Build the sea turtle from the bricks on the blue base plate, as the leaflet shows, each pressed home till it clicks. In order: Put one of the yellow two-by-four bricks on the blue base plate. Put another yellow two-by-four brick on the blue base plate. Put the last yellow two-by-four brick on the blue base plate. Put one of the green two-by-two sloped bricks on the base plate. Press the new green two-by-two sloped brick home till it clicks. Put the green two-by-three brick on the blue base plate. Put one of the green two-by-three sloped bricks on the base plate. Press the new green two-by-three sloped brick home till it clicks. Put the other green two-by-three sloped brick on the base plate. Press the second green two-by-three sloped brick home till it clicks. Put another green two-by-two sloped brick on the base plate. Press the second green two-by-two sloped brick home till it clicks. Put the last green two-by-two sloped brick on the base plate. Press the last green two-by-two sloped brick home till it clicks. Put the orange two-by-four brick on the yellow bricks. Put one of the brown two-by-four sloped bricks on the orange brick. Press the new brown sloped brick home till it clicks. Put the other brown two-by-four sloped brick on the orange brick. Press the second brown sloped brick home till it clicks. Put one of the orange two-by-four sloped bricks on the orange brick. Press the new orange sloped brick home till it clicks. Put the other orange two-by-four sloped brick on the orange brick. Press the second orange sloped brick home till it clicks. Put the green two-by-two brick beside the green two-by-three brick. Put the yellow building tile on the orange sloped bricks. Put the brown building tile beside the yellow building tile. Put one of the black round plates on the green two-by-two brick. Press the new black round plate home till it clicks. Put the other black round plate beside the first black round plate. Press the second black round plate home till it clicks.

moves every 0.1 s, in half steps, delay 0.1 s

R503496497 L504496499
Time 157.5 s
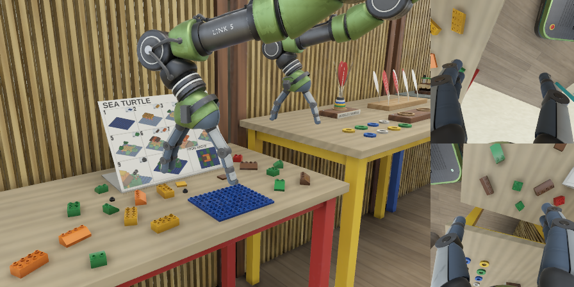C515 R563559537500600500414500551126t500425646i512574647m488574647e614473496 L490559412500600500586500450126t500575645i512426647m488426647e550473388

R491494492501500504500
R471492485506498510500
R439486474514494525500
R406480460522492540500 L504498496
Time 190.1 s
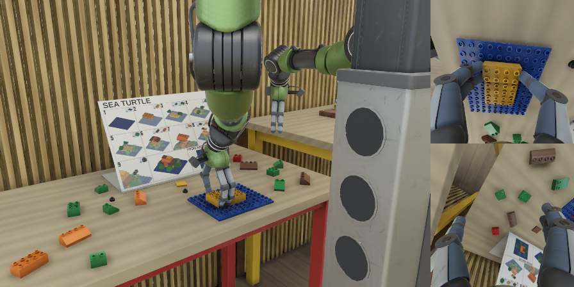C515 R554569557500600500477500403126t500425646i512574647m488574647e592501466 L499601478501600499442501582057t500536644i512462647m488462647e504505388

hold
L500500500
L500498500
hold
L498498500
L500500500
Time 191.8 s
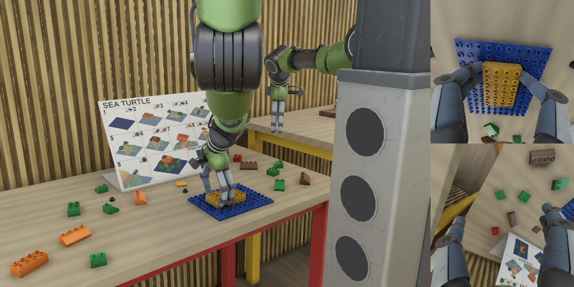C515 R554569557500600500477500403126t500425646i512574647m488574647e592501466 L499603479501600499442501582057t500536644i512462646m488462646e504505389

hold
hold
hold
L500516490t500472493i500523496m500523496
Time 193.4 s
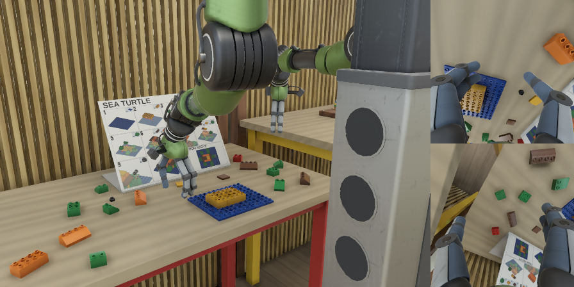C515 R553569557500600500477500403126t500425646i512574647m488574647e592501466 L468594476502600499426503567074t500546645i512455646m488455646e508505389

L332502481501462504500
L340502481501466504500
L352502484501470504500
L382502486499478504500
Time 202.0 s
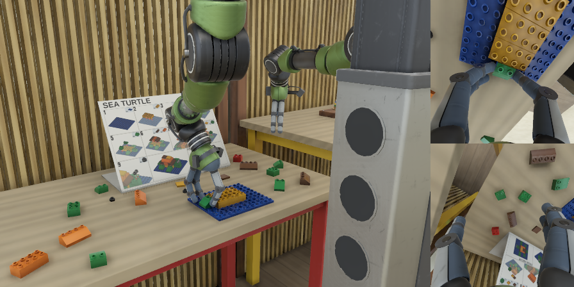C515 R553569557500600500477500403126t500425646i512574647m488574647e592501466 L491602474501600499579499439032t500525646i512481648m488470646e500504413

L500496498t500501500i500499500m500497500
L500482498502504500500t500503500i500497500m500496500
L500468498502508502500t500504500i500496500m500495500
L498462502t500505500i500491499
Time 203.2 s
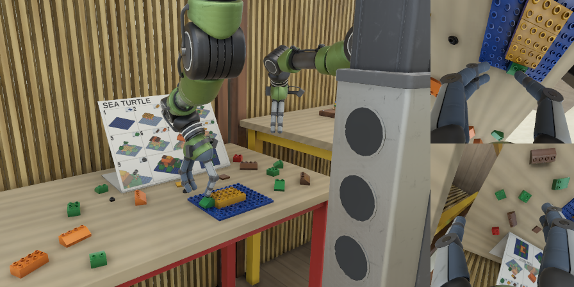C515 R553569558500600500477500403126t500425646i512574647m488574647e592501466 L487597479500600500577500437042t500530645i512471647m488471646e498503417

L501518496
L501518494503500503500
L501520494t500500501
L501522494503500503500
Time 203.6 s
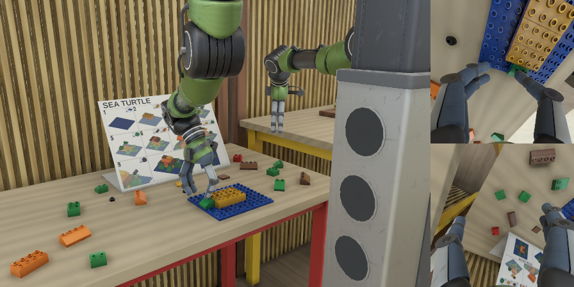C515 R554569557500600500477500403126t500425646i512574647m488574647e592501466 L487599479500600501577501437041t500530645i512471647m488471646e498502418

L501522496
L501522496501500504500
L499520496
L498510498502500502500t500502502
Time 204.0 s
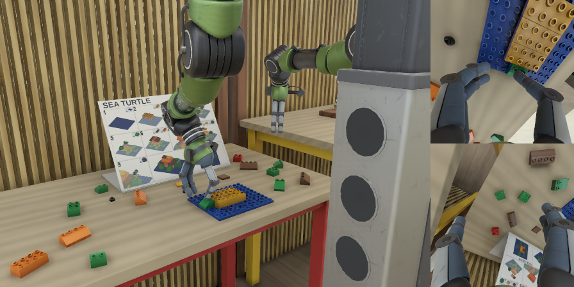C515 R554569557500600500477500403126t500425646i512574647m488574647e592501466 L487599479500600500577500436040t500528644i512471647m488471646e498502418

L498500500502500500500t500502503
L498488502
L500478500502500502500t500502502
L500478498
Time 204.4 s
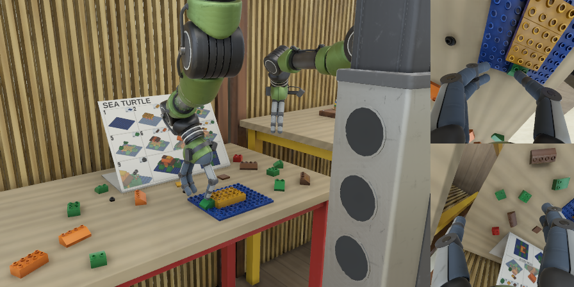C515 R553569558500600500477500403126t500425646i512574647m488574647e592501466 L487598479501600500577499436042t500530647i512471647m488471646e498502418

hold
Lt500499499
L502498498500500500500
hold
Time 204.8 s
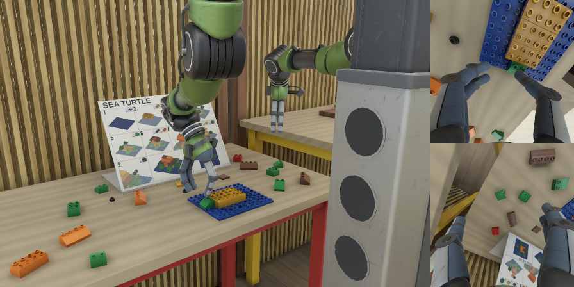C515 R554569557500600500477500403126t500425646i512574647m488574647e592501466 L487596479500600500577500436042t500530646i512471647m488471646e498503416

L500500500
hold
R510496502 L500494498t500501500m500499500
R527492508 L502486498
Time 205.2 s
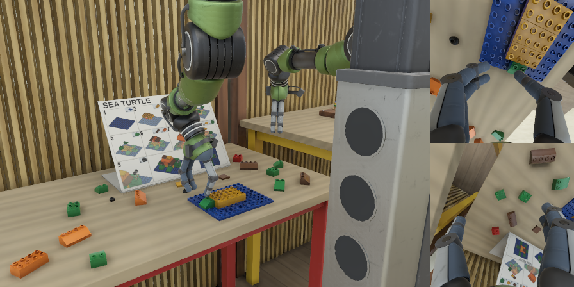C515 R553569558500600500477500403126t500425646i512574647m488574647e592501466 L487596479500600500577500436041t500529646i512471647m488471646e498503416

R556484523 L491480496500506500500
R590474536 L468484495500518500500
R611468547 L436488492500536500500
R616468548 L402490489500558500500
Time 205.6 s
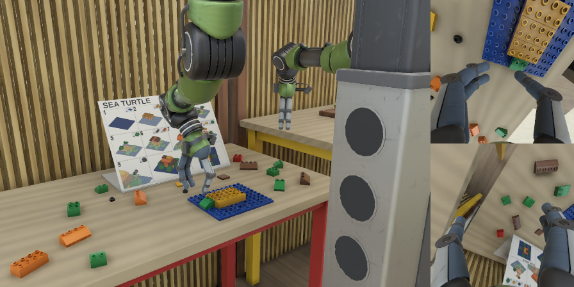C515 R563566562500600500477500403126t500425646i512574647m488574647e594501466 L484594479500600500574500432042t500530646i512471647m488471647e498503416

R601472543 L380488486500578500500
R577478531 L370488484500590500500
R551484519 L371488482500598502500
L375488483500602502500
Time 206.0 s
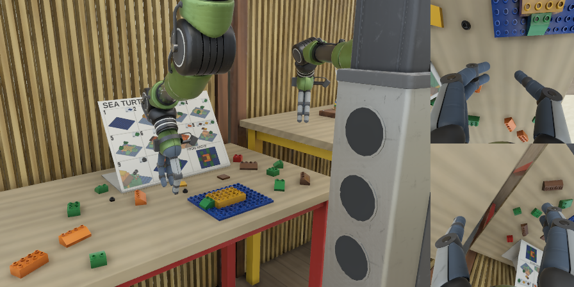C515 R579562569500600500477500403126t500425646i512574647m488574647e598501468 L465592477501600501539501408042t500530646i512471647m488471647e493501421

L377488483500604502500
L379488484498604502500
L377488483497604503500
L377488483499606504500
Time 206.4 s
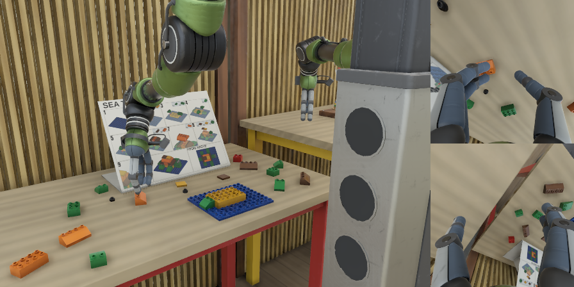C515 R581561569500600500477500403126t500425646i512574647m488574647e599501468 L445590475502600501483501402042t500530646i512471647m488471647e489500424

L374488485499604504500
L372488484500604502500
L372488484500598502500
L374488485502590502500
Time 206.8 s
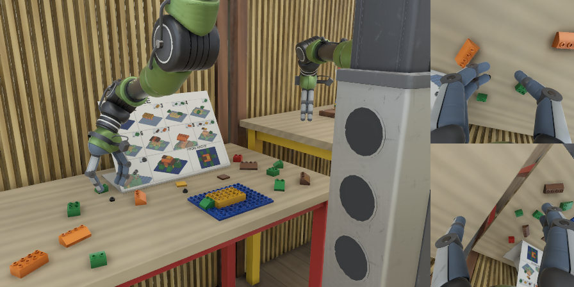C515 R581561569500600500477500403126t500425646i512574647m488574647e599501468 L425589473502600500431501427042t500530646i512471647m488471647e486499423

L388490486501574504500
L410492488501556504500
L440494493502536502500
L468494495
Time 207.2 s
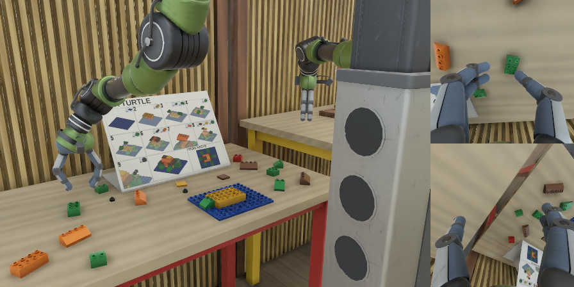C515 R581561569500600500477500403126t500425646i512574647m488574647e599501468 L407587470501600499408501460042t500530646i512471647m488471647e480498422

L488498497
hold
hold
hold
R502504498 L502502498
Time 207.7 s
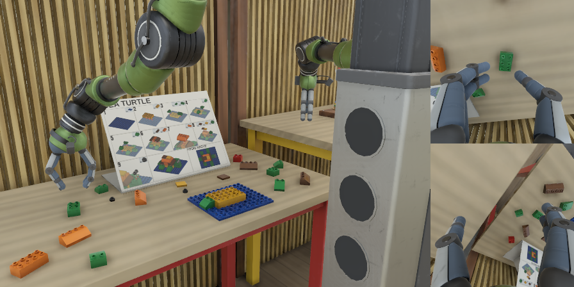C515 R581561569500600500477500403126t500425646i512574647m488574647e599501468 L404587470501600500406500465042t500530646i512471647m488471647e479498422

R502516498e499516504 L502514498e500516502
R502530500e499530504 L500530498e500532502
R500538500e499542504 L500538498e500544502
R500532500e499536504 L500532498e500536502
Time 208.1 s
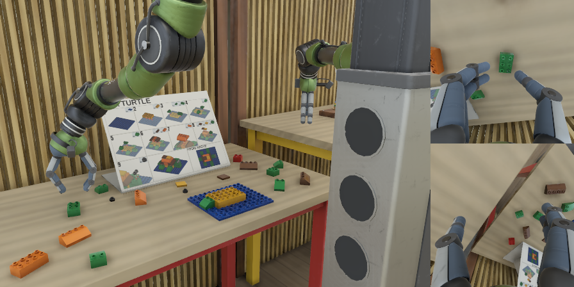C515 R581565569500600500477500403126t500425646i512574647m488574647e599503468 L404590470501600500406500465042t500530646i512471647m488471647e479500422

hold
hold
L502500498
hold
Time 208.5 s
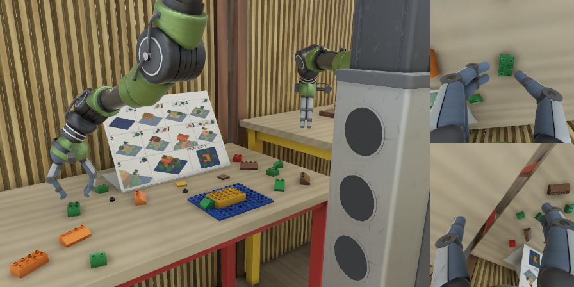C515 R581568570500600500477500403126t500425646i512574647m488574647e599507469 L404594470501600500406500465042t500530646i512471647m488471647e479505422

hold
hold
L492518498500500502500
L484538497502500502500
L484552497
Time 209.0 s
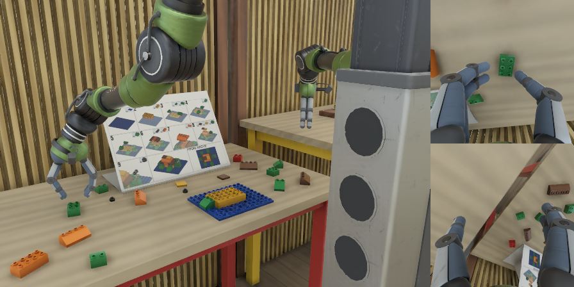C515 R581568570500600500477500403126t500425646i512574647m488574647e599507469 L404594470500600500406500465042t500530646i512471647m488471647e478504422

L491550496
L498534498
hold
L502504498
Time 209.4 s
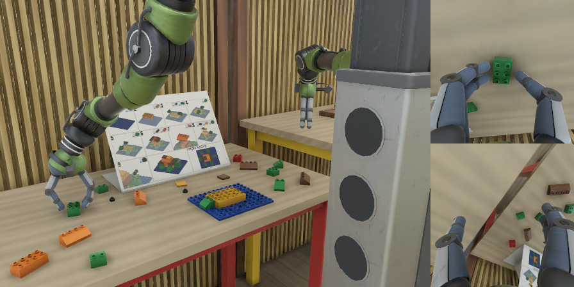C515 R581568570500600500477500403126t500425646i512574647m488574647e599507469 L402603470500600500406500465042t500530646i512471647m488471647e473501426

hold
hold
hold
Lt500495500i500505500m500504500
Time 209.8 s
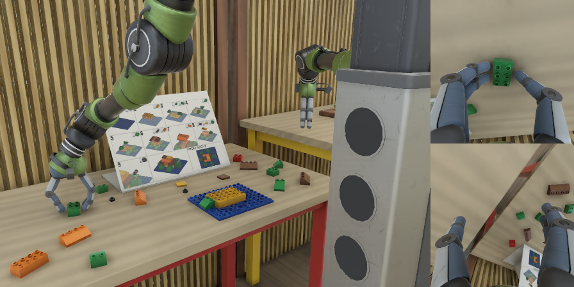C515 R581568569500600500477500403126t500425646i512574647m488574647e599507468 L402603470500600500406500465042t500530646i512471647m488471647e473501427

Lt500494500m500505500
Lt500494500i500506500
Lt500494500i500506500m500505500
Lt500494500i500506500m500505500
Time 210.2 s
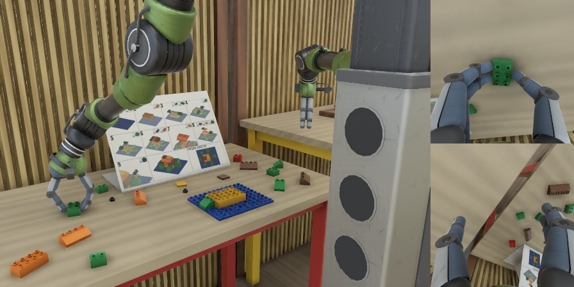C515 R581568570500600500477500403126t500425646i512574647m488574647e599507469 L402603470500600500406500465032t500524646i512476647m488475646e473501427

Lt500499499i500501499m500505500
Lt500493497i500506498m500504499
Lt500479491i500516494m500514495
Lt500468484i500525490m500523491
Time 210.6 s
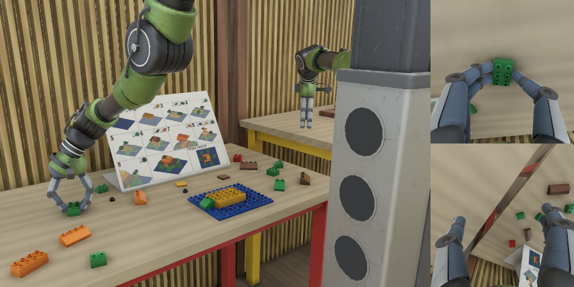C515 R581568570500600500477500403126t500425646i512574647m488574647e599507469 L402603470500600500406500465028t500522645i512478647m488478647e473501427

Lt500466482i500529488m500527489
hold
Lm500527488
L502494498
L514476501500504500500
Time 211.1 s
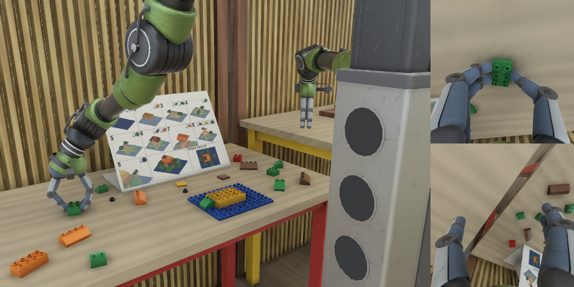C515 R581568570500600500477500403126t500425646i512574647m488574647e599507469 L402603470500600500406500465025t500520644i512478646m488478646e473501427

L534458505500510500500
L579452515500520500500
L624458523500532500500
L657472530500542500500
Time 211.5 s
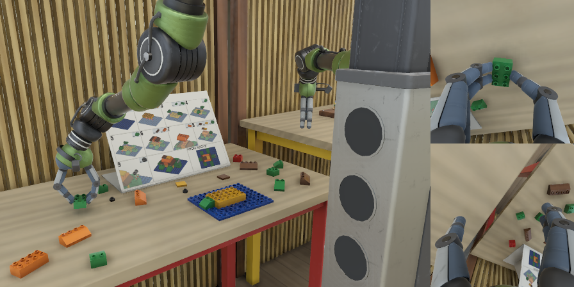C515 R581568570500600500477500403126t500425646i512574647m488574647e599507469 L409598472500600500404500471025t500520644i512478646m488478646e479505422

L671482532500550500500
L675490534500556500500
L675492534500560498500
L675494534500562498500t500469484
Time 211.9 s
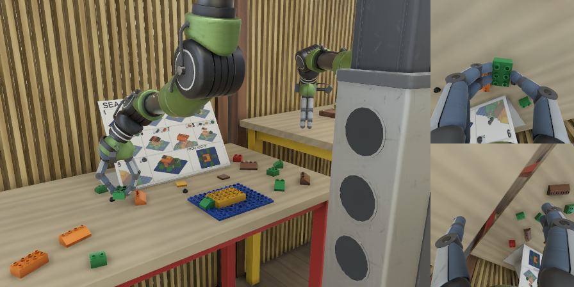C515 R581568569500600500477500403126t500425646i512574647m488574647e599507469 L436595477499600500400499499025t500520644i512478646m488478646e496510410

L675494534500562498500
L675494532500564498500
L675494534500564498500
L677494535500564498500
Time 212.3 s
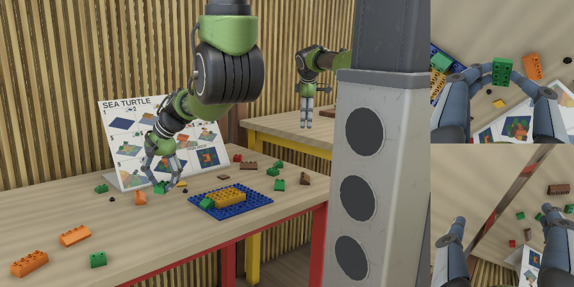C515 R581568570500600500477500403126t500425646i512574647m488574647e599507469 L464593483499600500406499533025t500520644i512478646m488478646e504512399

R500498498 L677494535500562498500
L677494535500560498500
L675496532501556496500
L669498533501550496500
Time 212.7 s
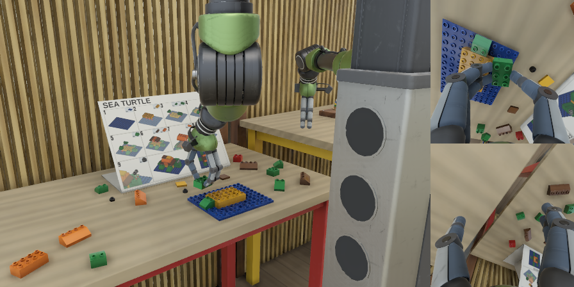C515 R581568570500600500477500403126t500425646i512574647m488574647e599507469 L492592489498600500423499564025t500520644i512478646m488478646e505512395

L657502530501544496500
L626510524500532498500
L591516516500522498500
L551514509
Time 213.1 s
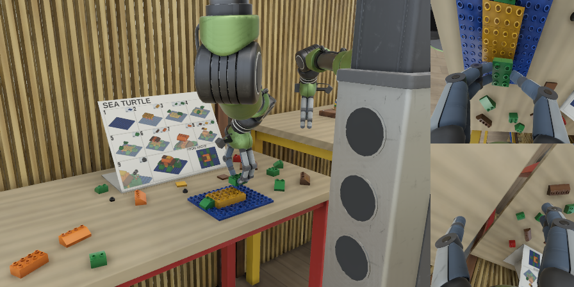C515 R581568570500600500477500403126t500425646i512574647m488574647e599507469 L516593494499600500440499580025t500520644i512478646m488478646e505512399

L524508503
L508502500
L502500498
hold
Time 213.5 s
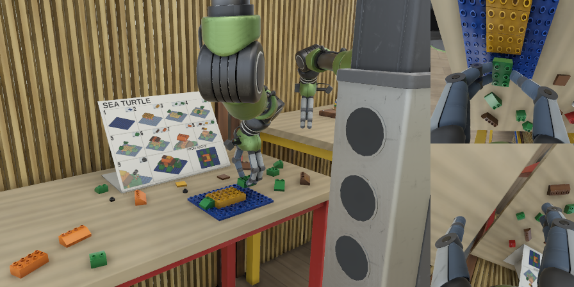C515 R581568570500600500477500403126t500425646i512574647m488574647e599507469 L521595495500600500442500582025t500520644i512478646m488478646e506511402

hold
L498500500497500495500
L496500501494498490500t500469485i500529487m500528487
L494506501
L494514499
